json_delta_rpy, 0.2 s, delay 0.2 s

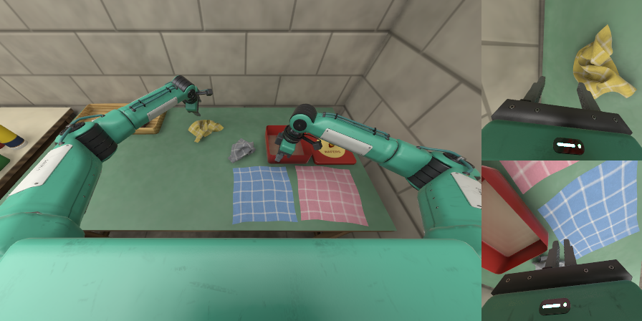R 531 -158 120, 0 18 -98, -94 33 6, 10. L 852 226 129, 54 -3 -84, -84 4 -54, 66. Base. Head 0 54. Camera 129 0 661, 58 0 -82, 0 -100 0

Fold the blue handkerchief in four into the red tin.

{"right": {"position": {"x": 2.5, "y": -12.8, "z": 0.4}, "rotation": {"roll": -3.3, "pitch": -0.1, "yaw": 5.8}}}
